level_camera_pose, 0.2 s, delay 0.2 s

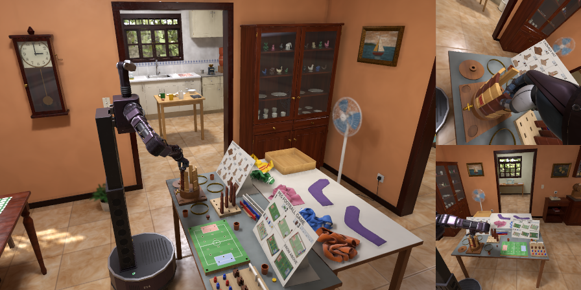R -258 893 1741, -7 100 -3, 52 7 85, 3, tips 14 34 104, 18 51 104, 4 49 102, -9 34 56, -18 33 50. Base. Camera 1127, -1 38 93, 100 2 0
R435723685493600497552507585003t500500500i500500500m500500500r500500500l500500500 B500500500

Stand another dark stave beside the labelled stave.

R435725685493600497552507585000t500513495i500494498m500494497l500500501
